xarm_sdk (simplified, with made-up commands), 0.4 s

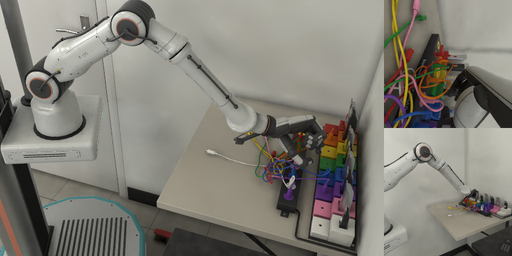R 889 -205 80, 64 -52 -57, 71 69 16, 16, tips 26 38 154, 25 91 157, 9 61 104, -14 57 94, -30 56 84. Base. Camera 392 -1119 919, 8 79 -61, 100 -9 2
arm.set_servo_cartesian([889.1, -205.3, 79.6, 164.4, 53.7, 121.5])
arm.set_gripper_position(103)
arm.move_thumb(25.6, 38.2, 154.3)
arm.move_index(24.5, 90.6, 156.5)
arm.move_middle(9.0, 61.2, 104.2)
arm.move_ring(-14.2, 56.7, 93.8)
arm.move_little(-30.4, 55.9, 83.6)
base.move(0.0, 0.0, 0.0)

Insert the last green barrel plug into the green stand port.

arm.set_servo_cartesian([887.3, -177.1, 114.8, 152.6, 43.8, 101.0])
arm.set_gripper_position(79)
arm.move_thumb(24.6, 42.2, 154.3)
arm.move_index(23.7, 90.5, 156.4)
arm.move_middle(8.9, 62.2, 105.4)
arm.move_little(-29.9, 55.9, 83.9)
